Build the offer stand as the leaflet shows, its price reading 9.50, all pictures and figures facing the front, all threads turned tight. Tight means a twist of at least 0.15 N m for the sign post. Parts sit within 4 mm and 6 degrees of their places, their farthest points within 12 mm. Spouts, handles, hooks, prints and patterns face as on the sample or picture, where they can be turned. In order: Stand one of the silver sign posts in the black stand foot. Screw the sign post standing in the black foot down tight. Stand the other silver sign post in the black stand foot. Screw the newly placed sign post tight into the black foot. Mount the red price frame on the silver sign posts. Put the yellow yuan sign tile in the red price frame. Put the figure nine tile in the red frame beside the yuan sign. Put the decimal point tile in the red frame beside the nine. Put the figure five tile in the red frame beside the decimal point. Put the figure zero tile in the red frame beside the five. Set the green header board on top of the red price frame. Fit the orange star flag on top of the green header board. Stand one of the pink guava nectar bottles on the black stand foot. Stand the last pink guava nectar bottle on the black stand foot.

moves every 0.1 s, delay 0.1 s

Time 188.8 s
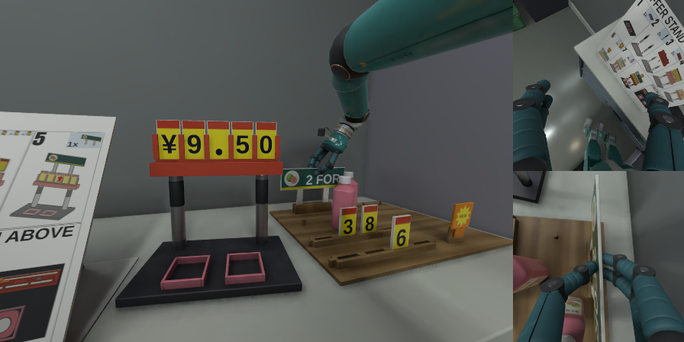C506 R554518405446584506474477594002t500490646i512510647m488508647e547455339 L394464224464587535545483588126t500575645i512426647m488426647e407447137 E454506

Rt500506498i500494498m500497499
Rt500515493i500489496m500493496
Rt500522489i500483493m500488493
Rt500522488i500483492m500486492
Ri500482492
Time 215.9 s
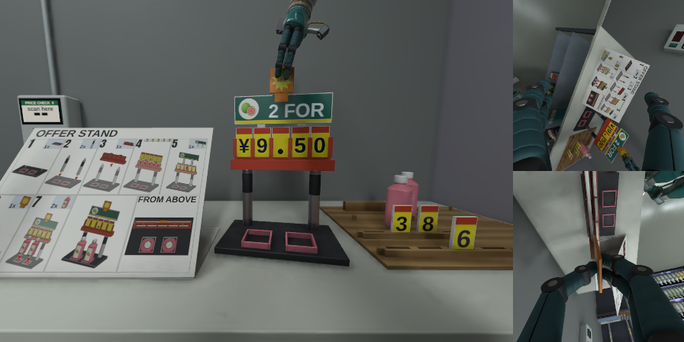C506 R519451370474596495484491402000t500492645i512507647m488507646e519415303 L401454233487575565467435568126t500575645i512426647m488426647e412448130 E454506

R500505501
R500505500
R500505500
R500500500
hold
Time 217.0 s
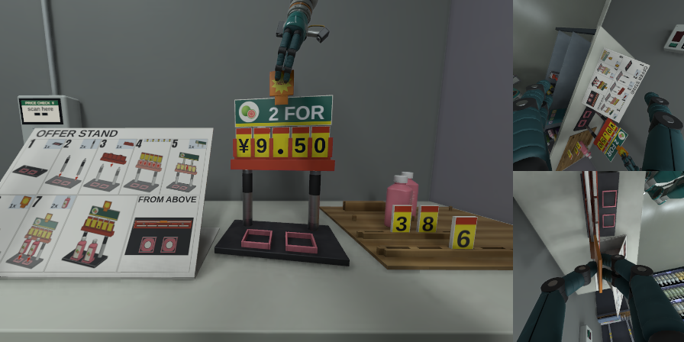C506 R518452370474596495484491402000t500492645i512507647m488507646e518415303 L401454233487575565467435568126t500575645i512426647m488426647e412448130 E454506

Rt500499500i500501500m500501500
Rt500498500i500502500m500502500
Rt500497500i500503500m500503500
Rt500496500i500505500m500504500
R500498500t500492500i500508500m500507500
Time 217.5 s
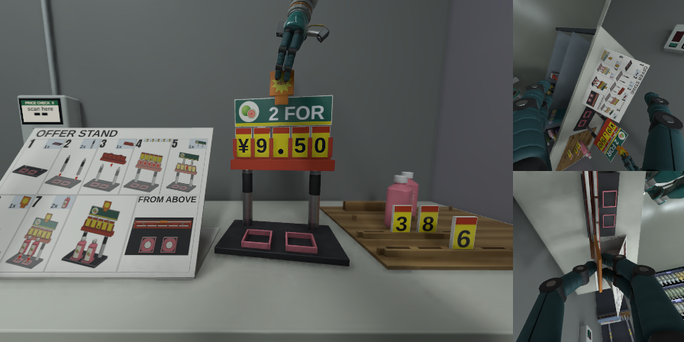C506 R519452371474596495484491402004t500489645i512510647m488510646e518415303 L401454233487575565467435568126t500575645i512426647m488426647e412448130 E454506

R502492500t500494500i500506500
R504486500m500504500
R506480501
R506478501
R505482501
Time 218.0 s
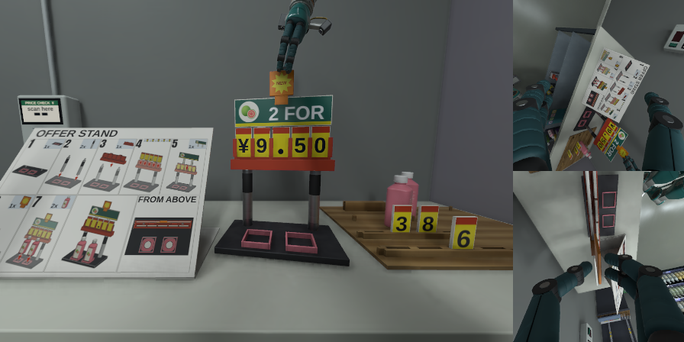C506 R521445371474596495484491402017t500482645i512516647m488516646e523414305 L401454233487575565467435568126t500575645i512426647m488426647e412448130 E454506

R503488500
hold
hold
hold
hold
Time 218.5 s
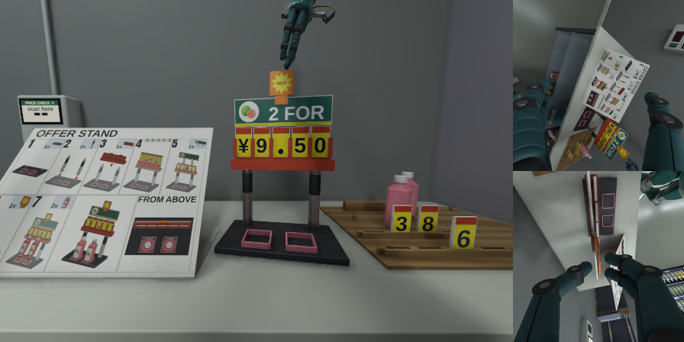C506 R522441371474596495484491402017t500482645i512516647m488516646e525413306 L401454233487575565467435568126t500575645i512426647m488426647e412448130 E454506

R501500500t500499500i500501499m500501500
R508500500501499500500t500491500i500509499m500510500
R519502499501498500500t500486500i500514500m500515500
R534509498500495500500t500487500m500513500
R546516498501492499500
R554523499501489499500i500504500
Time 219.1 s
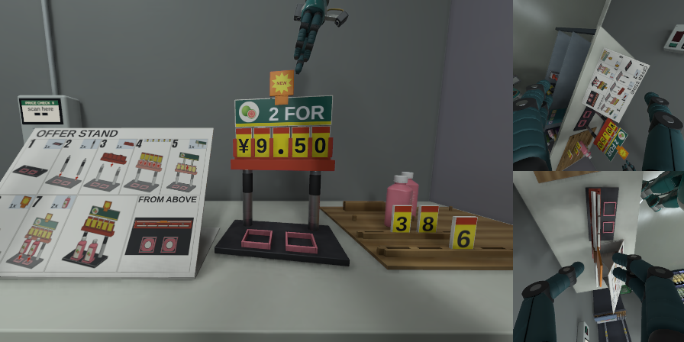C506 R533443370474596494490491401042t500470645i512528647m488529647e528412306 L401454233487575565467435568126t500575645i512426647m488426647e412448130 E454506

R556527499501487499500e521497506
R556531501502486499500e524498508
R555533502502485499500e525502512
R553536504502484499500e526506514
R550539507502484499500e528509516
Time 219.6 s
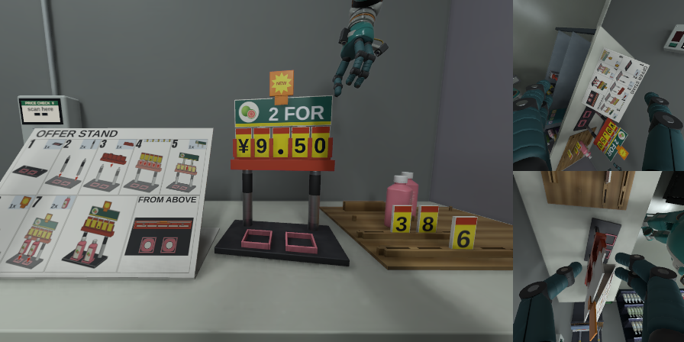C506 R565462371477597491518495402046t500468645i512531647m488531647e542412312 L401454233487575565467435568126t500575645i512426647m488426647e411448130 E454506

R546542509502484499500
R542545511503484500500
R537549513502484500500
R534551513502485499500
R534550510502487499500
